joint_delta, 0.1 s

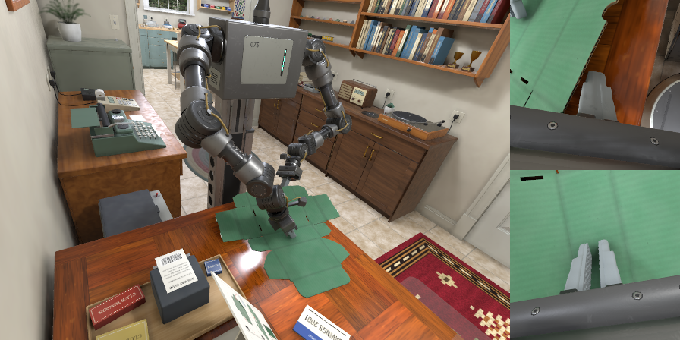R joints 66 19 -111 71 -27 3 56, 547 -59 18, 9 53 -84, 99 -12 4, 11. L joints 19 35 -87 112 12 -37 -7, 336 38 26, 46 -60 -65, -87 -16 -47, 0. Torso joints 829. Base. Camera 1027 -567 668, -72 47 -52, 48 87 13

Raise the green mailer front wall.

R530514495580472448543528 L498500499500503500496500 B500500500
